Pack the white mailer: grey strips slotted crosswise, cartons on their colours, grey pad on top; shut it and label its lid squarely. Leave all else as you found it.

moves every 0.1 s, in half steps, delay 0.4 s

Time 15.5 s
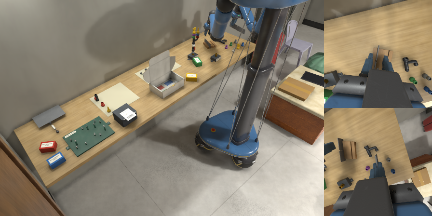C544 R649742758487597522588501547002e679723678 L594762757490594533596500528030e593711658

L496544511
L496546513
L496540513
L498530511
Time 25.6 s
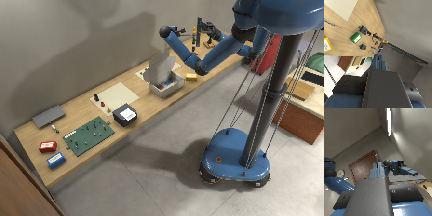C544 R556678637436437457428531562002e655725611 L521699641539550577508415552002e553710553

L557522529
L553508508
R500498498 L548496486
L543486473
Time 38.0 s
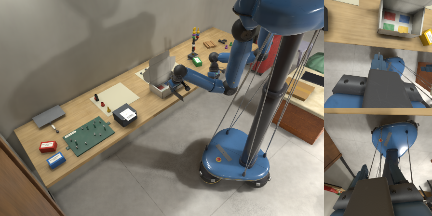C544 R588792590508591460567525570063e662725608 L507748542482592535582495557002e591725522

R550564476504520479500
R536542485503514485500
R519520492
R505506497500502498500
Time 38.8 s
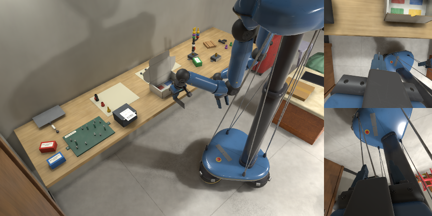C544 R606820578523587457588500547063e659725608 L508750535482594529584500554002e593725522

L500500502
hold
hold
L502500500
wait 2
R500500502 L500500500
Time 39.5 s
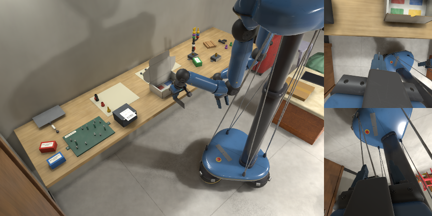C544 R605820578523587457588500547063e659725608 L508750535482594529584500554002e593725522

R500504502 L500504500
R500512500e502514500 L500512500e500514500
R500520498e504524501 L500520500e498524500
R502524500e504528501 L500524500e498528500
R500530500e502530500 L500528500e500530500
R500536500e500536500 L500536500e500536500
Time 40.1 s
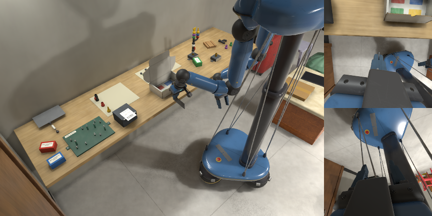C544 R605821578522587457588501547063e659726608 L508752535482594529584500554002e593726522

R500542500e498540500 L500542500e502540500
R500548500e496540499 L500548500e504540499
R500548500e496540499 L500548500e504540499
R500542500e500540500 L500544500e502540500
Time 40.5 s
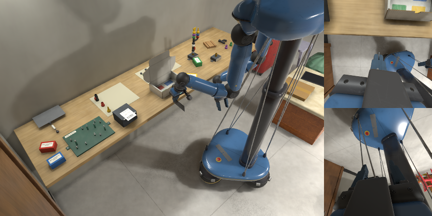C544 R605828578522587457588500547063e659733608 L508759535482594529584500554002e593733522

R500540500e500540500 L500542500e502540500
R500540500e500540500 L500540500e500540500
R500540500e502540500 L500538500e500540500
R500540500e502540500 L500538500e500540500
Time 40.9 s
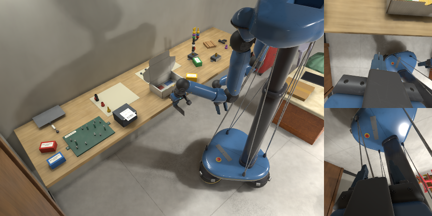C544 R605838578522587457588501547063e658742608 L508769535482594529584500554002e594742522

R500538500e504540499 L500536500e500540500
R500538500e502540500 L500538500e500540500
R502538500e502540500 L500538500e500540500
R500540500e500540500 L500540500e500540500
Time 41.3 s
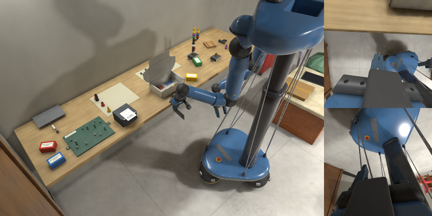C544 R605847578522587457588501547063e658751608 L508778535482594529584500554002e594751522

R500540500e502540500 L500540500e500540500
R500538500e502540500 L500538500e500540500
R500540500e500540500 L500540500e502540500
R500542500e500540500 L500540500e502540500
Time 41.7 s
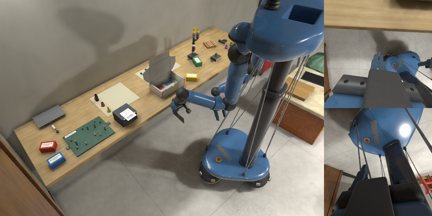C544 R605856578523587457588500547063e658760608 L508787535482594529584500554002e594760522

R500540500e502540500 L502540500e500540500
R500538500e504540499 L500538500e500540500
R500538500e504540499 L500538500e500540500
R500540500e500540500 L500540500e500540500
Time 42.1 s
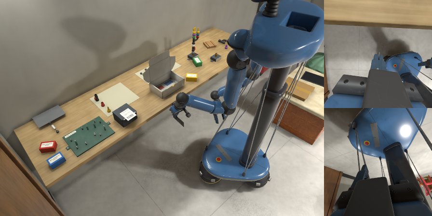C544 R605865578522587457588500547063e658769608 L508796535482594529584500554002e594769522

R500540500e500540500 L500540500e502540500
R500540500e502540500 L500540500e500540500
R500542500e502540500 L500542500e502540500
R500540500e502540500 L500540500e500540500
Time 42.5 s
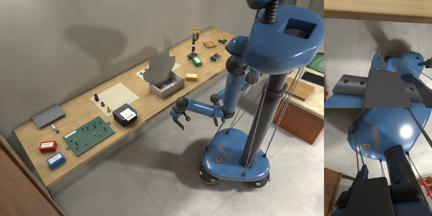C544 R605874578522587457588500547063e658778608 L508805535482594529584500554002e594778522

R500536500e504540499 L500536500e500540500
R500540500e502540500 L500538500e500540500
R500542500e500540500 L500542500e502540500
R500538500e502540500 L500540500e500540500
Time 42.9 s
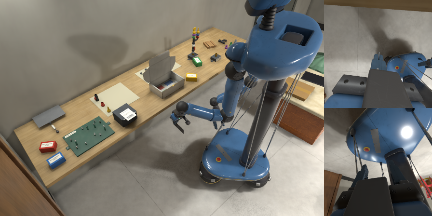C544 R605883578522587457588501547063e658787608 L508814535482594529584500554002e594787522

R500538500e502540500 L500538500e500540500
R500540500e502540500 L500538500e500540500
R500540500e500540500 L500540500e502540500
R500540500e502540500 L500540500e500540500
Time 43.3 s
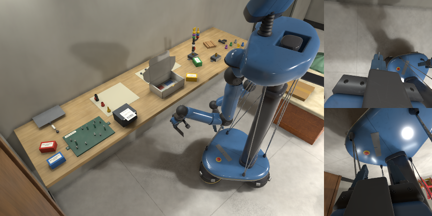C544 R605892578522587457588501547063e658796608 L508823535482594529584500554002e594796522

R500540500e502540500 L502540500e500540500
R500540500e502540500 L500540500e500540500
R500540500e500540500 L500540500e500540500
R500538500e502540500 L500538500e500540500
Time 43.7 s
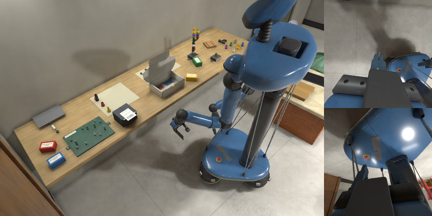C544 R605901578522587457588500547063e658805608 L508832535482594529584500554002e594805522

R500540500e502540500 L500538500e500540500
R500538500e502540500 L500538500e500540500
R500534500e506540501 L500534500e498540500
R500526500e510538500 L500526500e496538499
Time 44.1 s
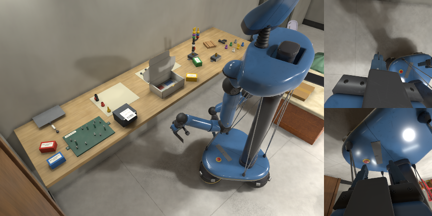C544 R605910578522587457588501547063e658814608 L508841535482594529584500554002e594814522

R500520500e506528501 L500520500e498528500
R500514500e502516500 L500514500e500516500
R500508500
hold
